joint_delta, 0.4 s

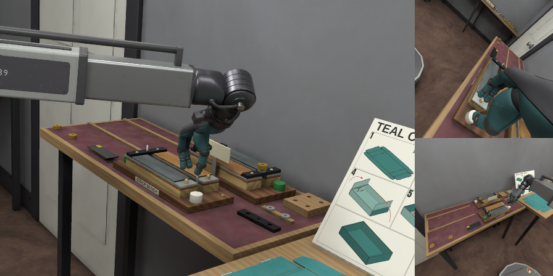R joints 10 87 183 34 -102 -113, 658 -15 110, 0 1 -100, -26 96 1, 27, tips 15 26 122, 24 69 123, 7 68 123, -8 31 78, -18 32 70. Torso joints 665. Base. Camera 203 -1116 527, 39 88 -28, 92 -38 9

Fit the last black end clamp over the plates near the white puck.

R499500500499501501499t500499500i500500500m500500500r500500499l500500500 B502473500
